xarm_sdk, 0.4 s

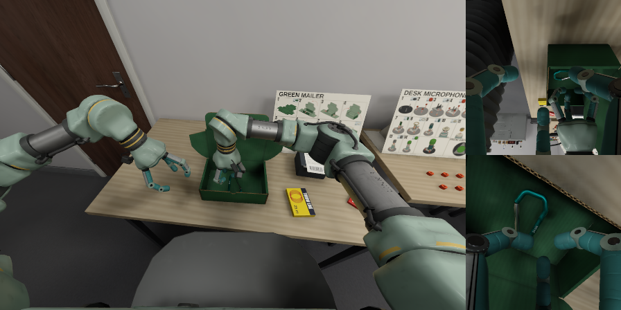R 472 28 886, 0 0 -100, 7 100 0, 27, tips 0 -21 133, 20 11 133, -18 11 133. L 406 190 972, -3 -42 -90, 89 39 -22, 70, tips 0 43 145, 37 -21 146, -37 -22 145. Base. Head 1 45. Camera 107 3 1376, 70 1 -71, 1 -100 0
right.set_servo_cartesian([471.6, 28.1, 885.7, 179.7, 0.1, 176.0])
right.set_gripper_position(164)
right.move_thumb(0.0, -21.3, 133.0)
right.move_index(19.5, 11.4, 133.1)
right.move_middle(-18.5, 10.6, 132.9)
left.set_servo_cartesian([405.8, 189.8, 971.6, -166.6, 21.5, 118.7])
left.set_gripper_position(419)
left.move_thumb(0.0, 43.2, 145.3)
left.move_index(37.3, -21.2, 145.7)
left.move_middle(-37.2, -21.6, 145.4)
base.move(0.0, 0.0, 0.0)
head.move(0.6, 45.3)

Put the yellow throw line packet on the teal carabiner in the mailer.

right.set_servo_cartesian([438.0, -71.1, 970.3, 179.7, -0.1, 204.9])
right.set_gripper_position(553)
right.move_thumb(0.0, -57.8, 146.4)
right.move_index(50.4, 29.0, 146.2)
right.move_middle(-50.2, 29.2, 146.0)
left.set_servo_cartesian([405.9, 189.6, 971.5, -166.7, 21.4, 118.7])
left.set_gripper_position(420)
left.move_thumb(0.0, 43.7, 145.7)
left.move_index(37.4, -21.1, 146.0)
left.move_middle(-36.9, -21.8, 145.6)
base.move(0.0, 0.1, 0.0)
